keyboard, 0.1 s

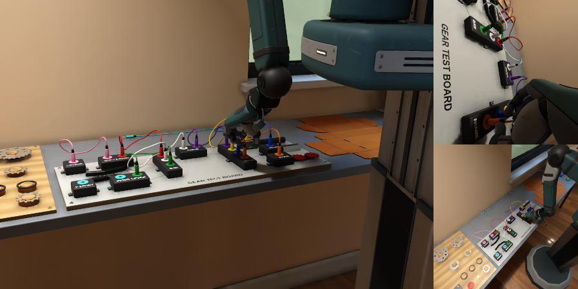R 81 359 1110, 24 91 35, -83 0 56, 8, tips 20 29 107, 18 61 108, 6 43 75. Base. Camera 426, 1 31 95, 100 -2 0

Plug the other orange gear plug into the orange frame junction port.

> x3 thumb -1 1 0
